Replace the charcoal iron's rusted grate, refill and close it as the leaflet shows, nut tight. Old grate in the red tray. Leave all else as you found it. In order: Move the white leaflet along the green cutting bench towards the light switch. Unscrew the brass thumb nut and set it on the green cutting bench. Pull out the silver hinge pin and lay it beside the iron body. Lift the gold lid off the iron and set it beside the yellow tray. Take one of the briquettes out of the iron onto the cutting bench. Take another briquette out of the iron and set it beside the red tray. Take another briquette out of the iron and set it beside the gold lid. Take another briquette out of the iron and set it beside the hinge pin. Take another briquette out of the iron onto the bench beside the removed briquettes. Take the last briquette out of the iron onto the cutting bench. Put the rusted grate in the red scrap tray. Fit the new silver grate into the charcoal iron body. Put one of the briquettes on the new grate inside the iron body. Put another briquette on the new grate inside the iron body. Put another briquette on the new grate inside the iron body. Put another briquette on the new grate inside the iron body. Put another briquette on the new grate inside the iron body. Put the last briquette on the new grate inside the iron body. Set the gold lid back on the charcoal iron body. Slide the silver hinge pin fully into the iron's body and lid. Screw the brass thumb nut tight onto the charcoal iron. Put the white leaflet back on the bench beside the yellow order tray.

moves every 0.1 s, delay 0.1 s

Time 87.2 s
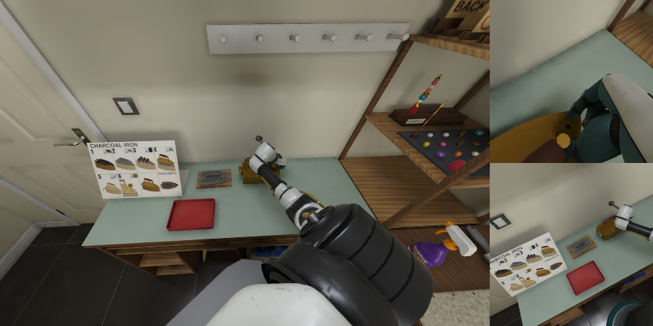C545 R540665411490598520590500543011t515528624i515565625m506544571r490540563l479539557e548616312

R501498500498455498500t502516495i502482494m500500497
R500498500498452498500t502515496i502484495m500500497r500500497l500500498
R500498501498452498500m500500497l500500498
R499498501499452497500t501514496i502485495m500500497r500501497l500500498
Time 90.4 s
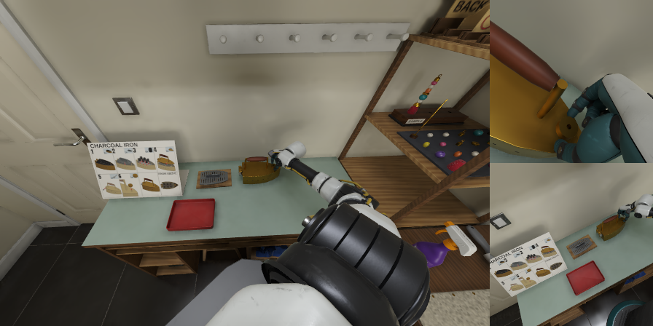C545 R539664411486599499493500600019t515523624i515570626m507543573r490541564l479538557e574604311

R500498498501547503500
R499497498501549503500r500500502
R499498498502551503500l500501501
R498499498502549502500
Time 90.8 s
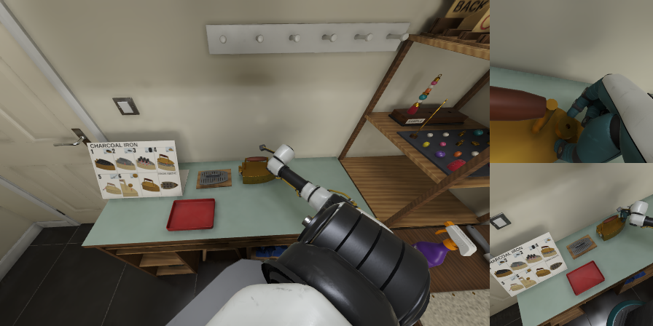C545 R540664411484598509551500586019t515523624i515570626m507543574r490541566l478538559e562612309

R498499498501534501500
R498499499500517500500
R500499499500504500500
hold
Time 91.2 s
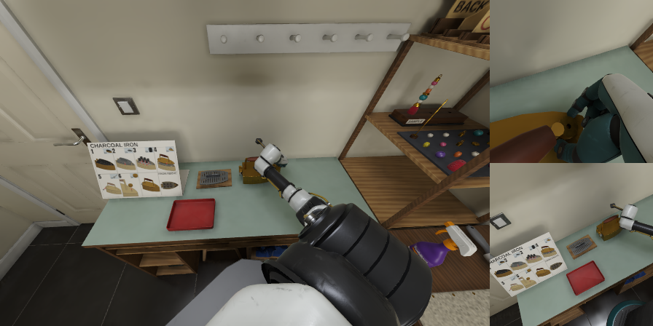C545 R540664411487598517580500560019t515523624i515570626m507543574r490541566l478539560e553616311

hold
R500497499t500504500i500495500
hold
Rt500504500i500494500
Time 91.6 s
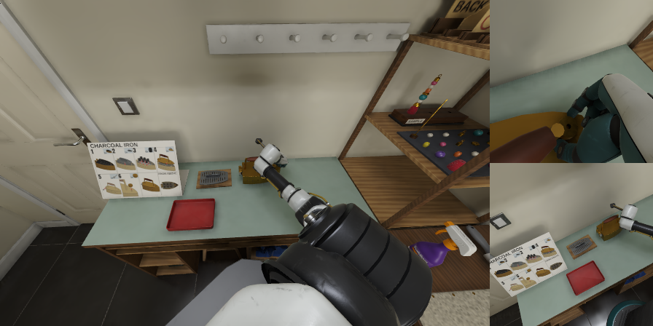C545 R540664411487598517580500560016t515525624i515568626m507543574r490541566l478539560e553615311

Rt500504500i500499500
Rt500504499i501493498m500500499r500500499
Rt501512496i502485495m500500497r500500497l501500498
R500499499499492499500t501518494i503480493
R501498500499474498500m500500497r500500497l501501497
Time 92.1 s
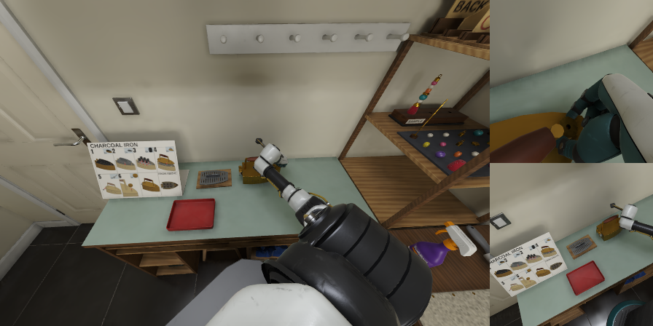C545 R540664411487598517580500560011t516529624i515565625m507543572r490541565l479539558e554615310

R502497500498458498500t502519494i504479493m500500497r500500497
R502497500498450498500m500500497r500500497l501500498
R501497501499450497500t501520494i503480493m500500497r500500497l500500498
R500497500500453497500t500519494m500500497r500500497l500500498
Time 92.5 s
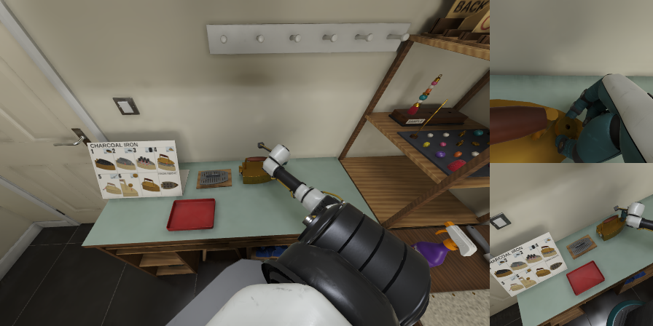C545 R540664411484599506539501592010t517529624i517564625m507543569r490541561l479540556e569608309

R499496500500455497500i502482493m500500497l500500498
R499496500500459498500t499517495i502483494m500500497r500501497l500501498
R499496500501462498500t499515495m500500497l500501498
R500496500501465498500t499514496i502484495m500501498l500501498
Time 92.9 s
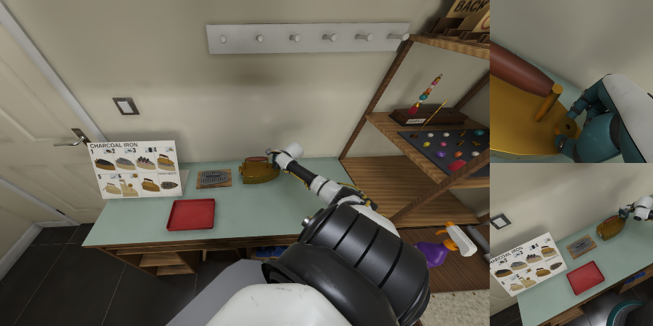C545 R540664411487599497483500599010t517529624i515564625m507543565r490541558l479540553e575600312

R500497499501465498500r500501498
R500497499501465498500t499513496i503485495m500501499l500501499
R500497499501464498500t498513496r499501499
R500497499502463498500
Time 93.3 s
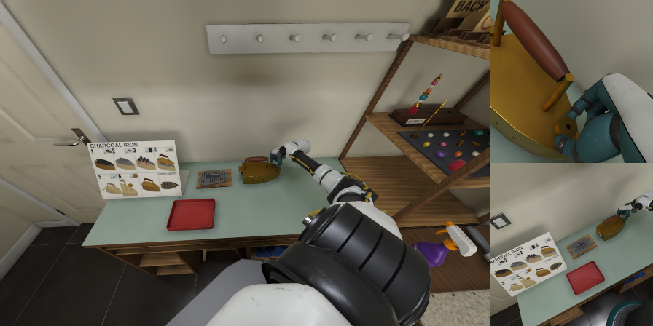C545 R540664411492599494442500581011t517529624i516565625m507545563r490542556l478542551e572597319

R499497499502462498500t499514496i502483495r500501500
R498496498502471499500t499515495i502482494
R498495498501484500500
R500495498
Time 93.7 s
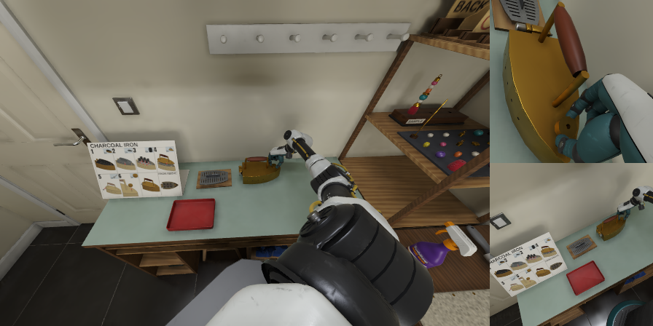C545 R540664411496600494414500550011t516529624i516565625m507545563r490543556l478542551e562595327

hold
hold
hold
R499490498
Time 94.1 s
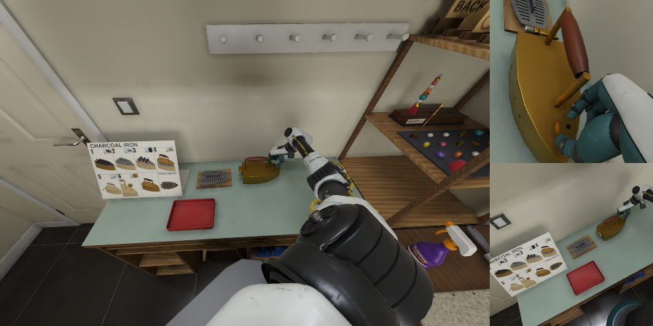C545 R540664411496600494413500549011t516529624i516565625m507545563r490543556l478542551e561595328

R501484497500500499500
R508481494500499497500
R515484490500498494500
R516488483499496490500
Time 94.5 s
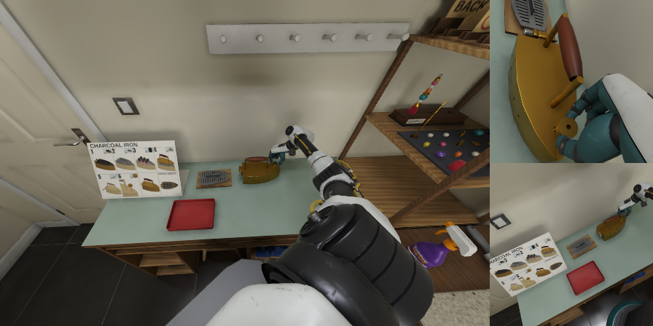C545 R543659410500600494412503548011t515529624i515564625m507545563r490543556l478542551e567593325

R512491476498494487500
R505495470497493486500
R498499468497492486500
R493503468497492487500
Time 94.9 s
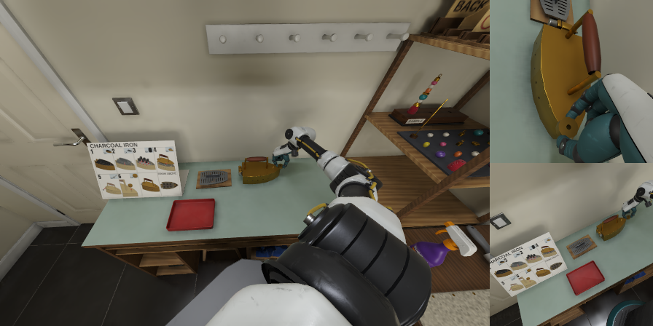C545 R546657400518598492410520540011t515529623i515564625m507545563r490543556l478542551e577589320

R488504469499491488500t502516495
R485505470501491489500
R483505472503492490500
R480506473504492491500
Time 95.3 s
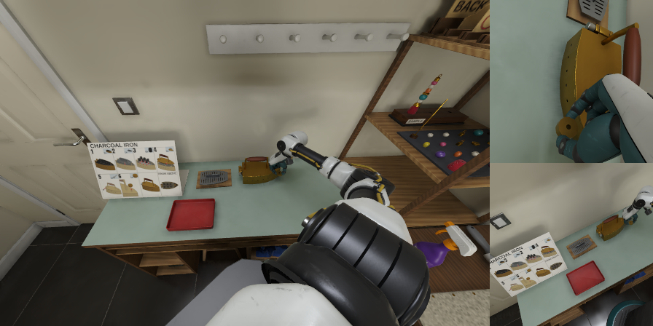C545 R542659389533594496410533529011t515529624i515564625m507545563r490543556l478542551e581590316

R478505475505493493500
R476505476506494496500
R475504478507495499500
R475504479506496501500
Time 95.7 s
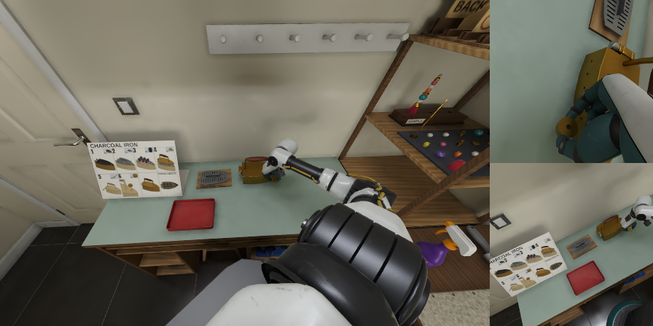C545 R534662381539592506410537525011t515529624i515564625m507545563r490543556l478542551e582596310

R476505479505498503500
R476507479505499505500
R477508479504500506500
R478509479502501507500
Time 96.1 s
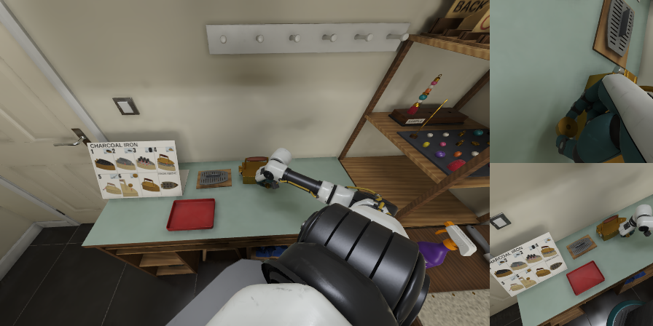C545 R525665374534593513408530525011t516529624i515564625m507545563r490543556l478542551e582601304

R479509480501503507500
R480510479500503508500
R480510478499504508500
R481510478498504508500
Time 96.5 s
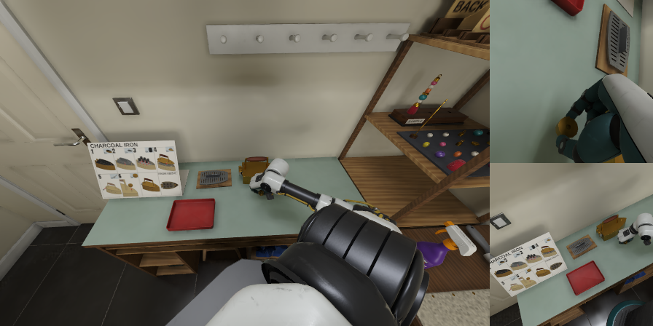C545 R517669366525596512407521529011t516529624i515564625m507545563r490543556l478542551e581607297

R482511477497505509500
R482511478497506509500
R483511477496506509500
R483511477496507509500
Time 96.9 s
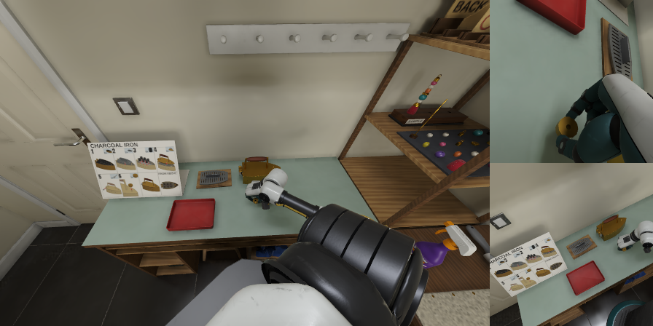C545 R510674357514599506407511535011t516529624i515564625m507545563r490543556l478542551e579612289

R484511477495507509500
R484511476494508509500
R485510477494507508500
R486509479494507508500
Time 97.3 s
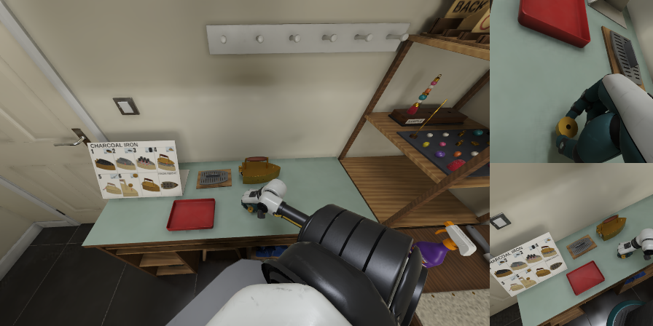C545 R504678348503600499410504544011t516529624i515564625m507545563r490543556l478542551e577616281

R488508482495506507500
R492509488
R496510494499502502500
R498507499
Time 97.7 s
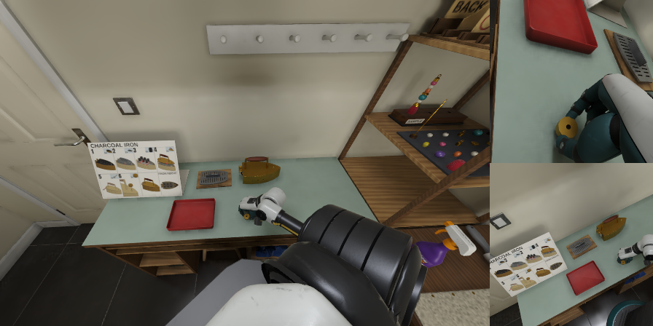C545 R501682343496600494413500549011t516529624i515564625m507545563r490543556l478542551e574619276

hold
hold
hold
hold
hold
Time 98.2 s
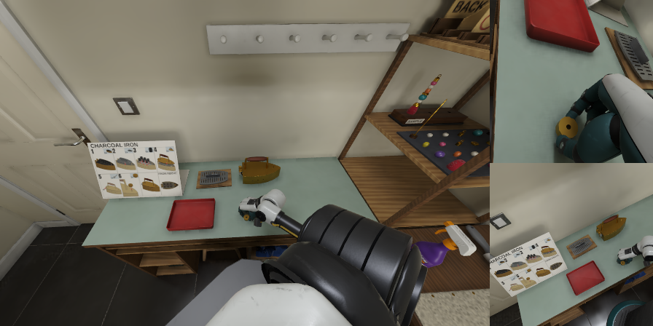C545 R501683343496600494413499549011t516529624i515564625m507545563r490543556l478542551e574619275

hold
R499500501
hold
hold
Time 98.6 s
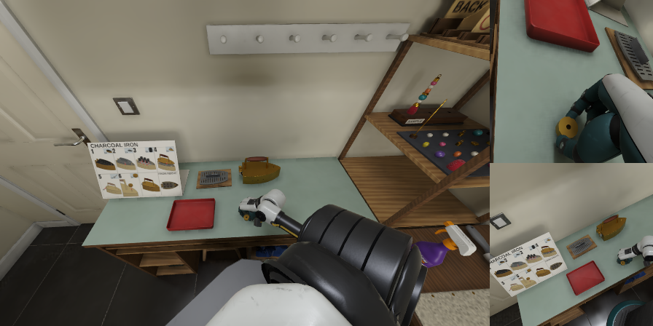C545 R501683343496600494413499549011t516529624i515564625m507545563r490543556l478542551e574619276

hold
Rt502513496i502487496
Rt501504499i501496499
Rt500499500i500501500
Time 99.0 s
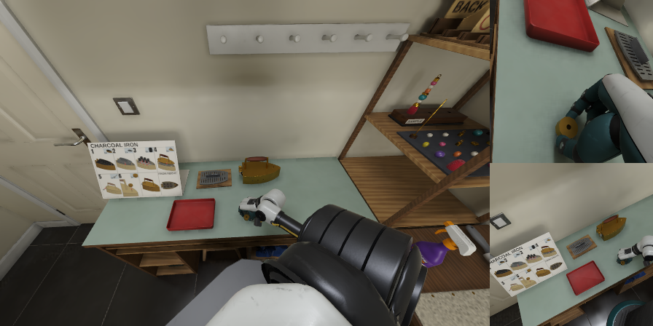C545 R501683344496600494413499549012t516528624i516565625m507545563r490543556l478542551e574619276

Rt500497500i500503500
Rt500495500i500505500
hold
Ri500503500m500499503r500499502l500499501
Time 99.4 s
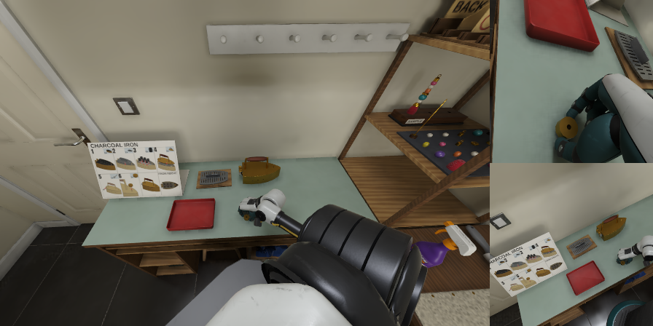C545 R501683343496600494413500549019t516524624i516570625m507545563r490543556l478542551e574619276

Rt499498500m500499506r500500504l501497503
R498497499i499502500r500499503l500499504
R498486500500500499500t499499501m499500506r500498506l500499503
R498474503501498498500m499500506r500498505l500501504
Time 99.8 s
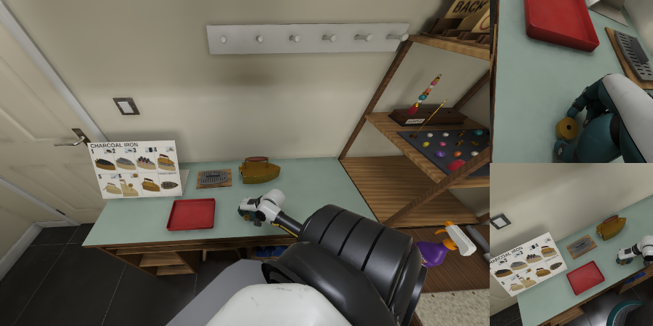C545 R501682343496600494413500549021t515522624i515572625m507544569r490541560l478540555e574619276

R496466519504493491500r500499505l501499504
R492467537507487484500r500500502l501499504
R488476554510483477500r500500502
R487489560511480473500
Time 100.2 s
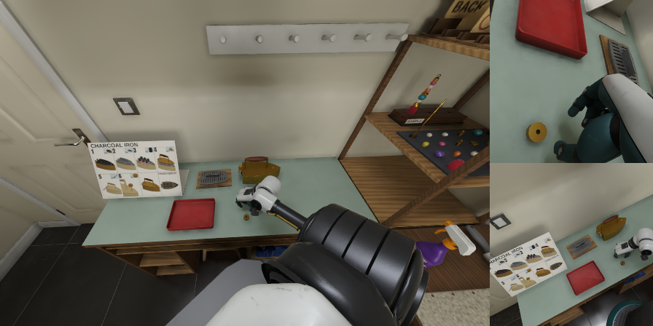C545 R499671356514599503408512537022t515522625i515573625m506543573r490540565l479539559e566621287

R486497561513476468500
R485501557515472465500
R485502549516470462500
R487504541517469461500
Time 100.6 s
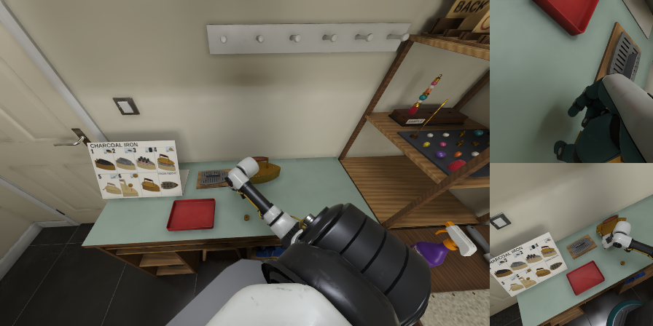C545 R496670378548582531413547511022t515522625i515573625m506543574r490540566l479539560e533627296

R489504531517469461500
R491504524516471463500
R493503516513477471500
R496502510510483480500
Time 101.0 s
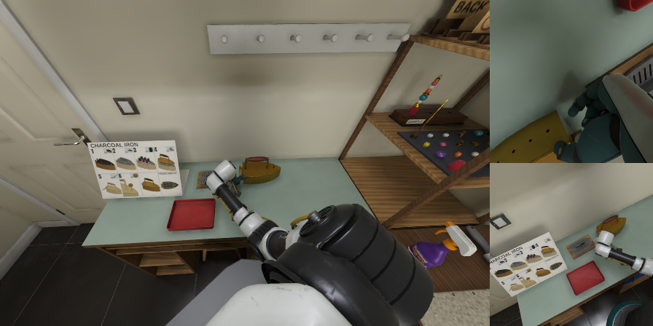C545 R494670391562547564442581497022t515522625i515573625m506543574r490540566l479539560e514626295

R498501504506490489500
hold
hold
hold
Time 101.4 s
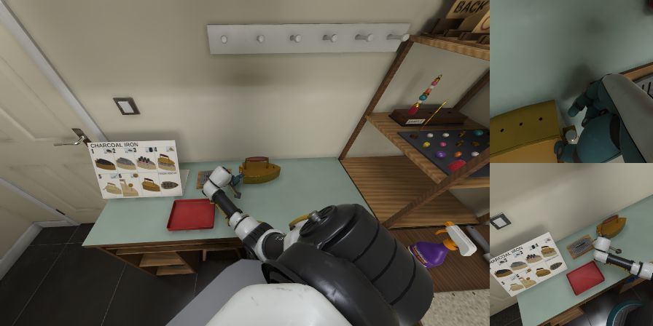C545 R493671392560537571450587497022t515522625i515573625m506543574r490540566l479539560e512626294

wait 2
R501499498
hold
R501498498
hold
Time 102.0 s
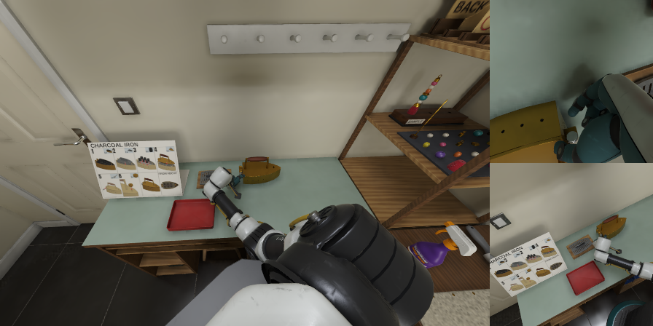C545 R493671392560537571450587497022t515522625i515573625m506543574r490540566l479539560e513626293

hold
hold
R498498507t500503499i500498500
R497498514500501499500t501508498i501493499m500500499r500500498l500500499
R497497519t500503500i500498500m500500501r499500500l500501500
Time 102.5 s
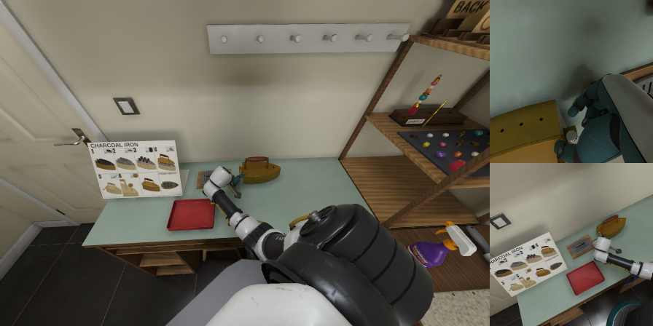C545 R493670395560537571450587497017t515525624i515571625m506543573r490540566l479539559e511625296

R498498516t501506499i501494499m500500499r500500499l500500499
R499498510t500496501i500501501m500500501r500500501l500500501
hold
hold
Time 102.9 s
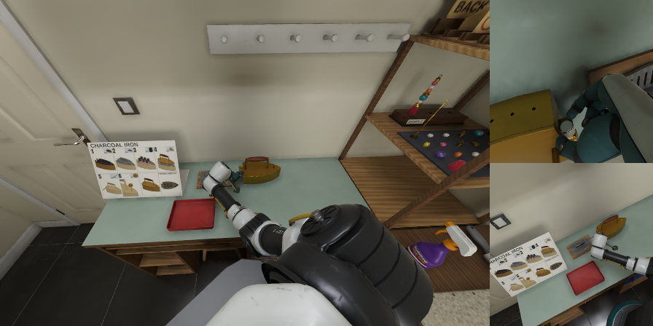C545 R492670399561537570451587497017t515525624i516570626m506543574r490540566l479539560e510623300

hold
hold
Rt500505500i500494500
hold
Rt500505500i500493500
